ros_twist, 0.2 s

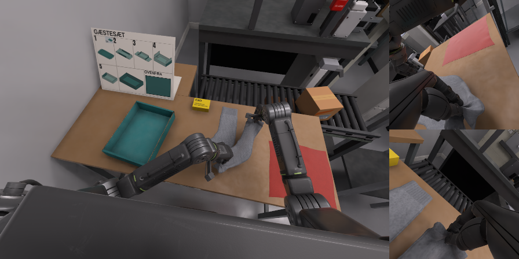R 567 -202 876, -1 0 -100, 100 -8 -1, 0, tips 13 33 105, 18 43 106, 4 42 106, -10 39 102, -24 40 92. L 347 -63 877, 1 0 -100, -49 87 0, 0, tips 11 -33 105, 19 -43 106, 4 -43 106, -11 -39 103, -23 -40 92. Base. Head 8 59. Camera 120 9 1473, 51 8 -86, 14 -99 0

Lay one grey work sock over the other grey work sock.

right_twist: {linear: {x: 0.029, y: 0.060, z: 0.073}, angular: {x: 0.00, y: 0.00, z: 0.00}}
right_gripper: {position: 0.000}
right_thumb: {thumb_x: 0.000, thumb_y: 0.000, thumb_z: 0.000}
right_index: {index_x: 0.000, index_y: 0.000, index_z: 0.000}
right_middle: {middle_x: 0.000, middle_y: 0.000, middle_z: 0.000}
right_ring: {ring_x: 0.000, ring_y: 0.000, ring_z: 0.000}
right_little: {little_x: 0.000, little_y: 0.000, little_z: 0.000}
left_twist: {linear: {x: 0.025, y: 0.055, z: 0.072}, angular: {x: 0.00, y: 0.00, z: 0.00}}
left_gripper: {position: 0.000}
left_thumb: {thumb_x: 0.000, thumb_y: 0.000, thumb_z: 0.000}
left_index: {index_x: 0.000, index_y: 0.000, index_z: 0.000}
left_middle: {middle_x: 0.000, middle_y: 0.000, middle_z: 0.000}
left_ring: {ring_x: 0.000, ring_y: 0.000, ring_z: 0.000}
left_little: {little_x: 0.000, little_y: 0.000, little_z: 0.000}
cmd_vel: {linear: {x: 0.000, y: 0.000}, angular: {z: 0.00}}
head: {pan: 0.00, tilt: 0.00}
